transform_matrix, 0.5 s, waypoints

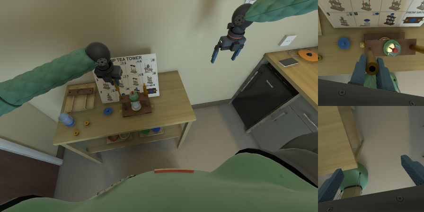R 662 -476 339, 0 0 -100, 0 -100 0, 110. L 654 117 283, 20 -4 -98, -26 -96 -1, 19. Base. Camera 132 -16 806, 54 -11 -84, -19 -98 0
right matrix: 1.000 0.000 -0.001 0.662 0.000 -1.000 0.003 -0.476 -0.001 -0.003 -1.000 0.339; gripper: 0.110
left matrix: 0.944 -0.265 0.199 0.654 -0.262 -0.964 -0.041 0.117 0.202 -0.013 -0.979 0.283; gripper: 0.019
base: 0.000 0.000 0.000

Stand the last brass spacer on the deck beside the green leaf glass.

right matrix: 1.000 0.000 -0.001 0.662 0.000 -1.000 0.002 -0.476 -0.001 -0.002 -1.000 0.339
left matrix: 0.944 -0.264 0.200 0.653 -0.261 -0.964 -0.041 0.116 0.204 -0.013 -0.979 0.247; gripper: 0.000
